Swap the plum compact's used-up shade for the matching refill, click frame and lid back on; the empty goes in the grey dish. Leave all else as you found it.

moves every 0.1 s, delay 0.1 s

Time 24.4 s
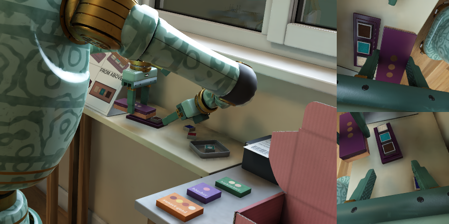C518 R512622595443562554568500573070e540562498 L487616597500600500441500419049e415570602

L501500500
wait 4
L500498500
hold
hold
hold
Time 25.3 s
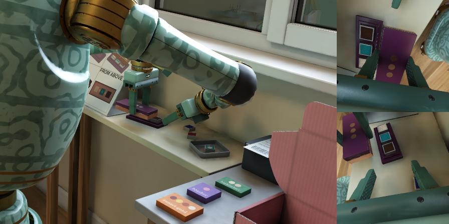C518 R512622595443562554568500573070e540562498 L487616597500600500441500419049e415570602

L503500504
L507501510
L513502518
L517504524
L516508523
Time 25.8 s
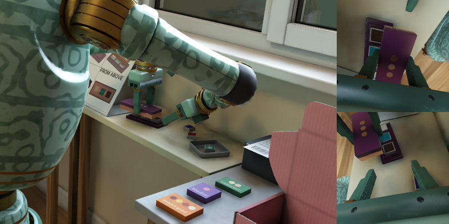C518 R512622595443562554568500573070e540562498 L491617603500600500441500419049e418568601

L512512518501499499500
L507514509
L502515504
L500514500
L499512500
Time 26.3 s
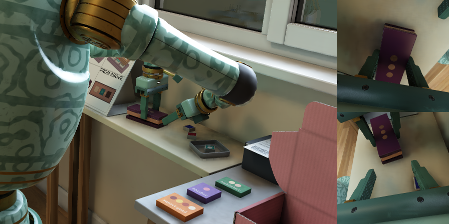C518 R512621595443562554568500573070e540562498 L496625609501600500442501419049e424567597

L499510500
L499510500
L499508500
L499505500
L499502500
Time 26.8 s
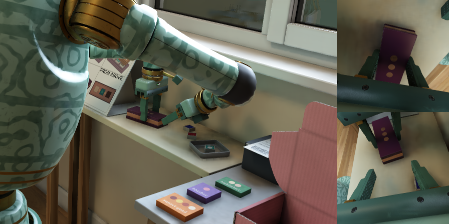C518 R512622595443562554568500573070e540562498 L496625609501600500442501419049e424567596

L499499500501500500510
L499499499501500500509
hold
hold
L500498500
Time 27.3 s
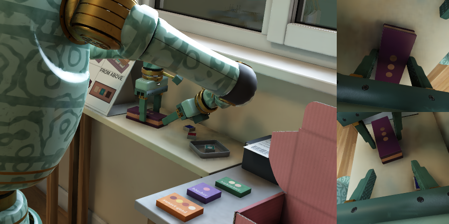C518 R512621595443562554568500573070e540562498 L496625609501600501442501419058e424567597

L500497500
L500495500
L500493500
L499493500
hold
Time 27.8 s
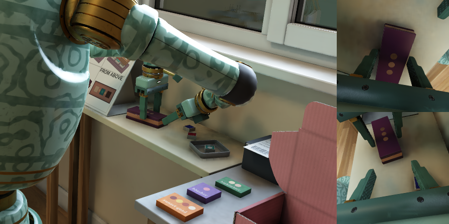C518 R512622595443562554568500573070e540562498 L496622609501600501442501419058e423567597

hold
L500500499
L500500499500500500460
L500499499500500500460
L500499500500500500460
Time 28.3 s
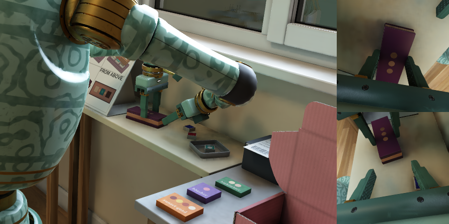C518 R512622595443562554568500573070e540562498 L496622609501600501442501419049e423567597

L500499500500500500490
L499499500500500500490
L499497499500500500490
L500496499
L500495500
hold
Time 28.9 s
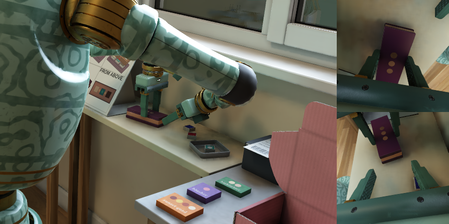C518 R512622595443562554568500573070e540562498 L496622609501600501442501419049e423566598

L499498500
L499498499
hold
hold
L500499500
L500500500
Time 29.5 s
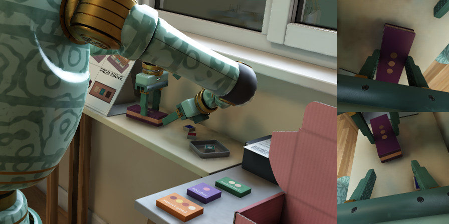C518 R512622595443562554568500573070e540562498 L496621609501600501442501419049e423566598

L500501500
L500503499
L500503499
L499502500500500500521
hold
